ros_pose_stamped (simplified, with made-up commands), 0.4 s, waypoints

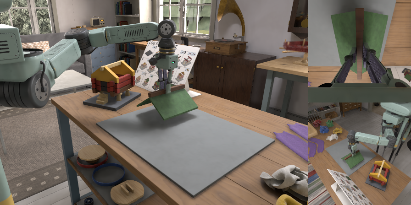R 753 -18 935, 0 0 -100, -2 100 0, 15. Base. Camera 112 -749 1253, 58 73 -37, 78 -62 0
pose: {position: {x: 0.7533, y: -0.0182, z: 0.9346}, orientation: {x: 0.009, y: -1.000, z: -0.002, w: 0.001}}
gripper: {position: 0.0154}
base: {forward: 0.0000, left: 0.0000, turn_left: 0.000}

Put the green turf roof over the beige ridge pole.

pose: {position: {x: 0.7312, y: 0.0848, z: 1.0280}, orientation: {x: 0.071, y: -0.997, z: 0.001, w: -0.001}}
gripper: {position: 0.0072}
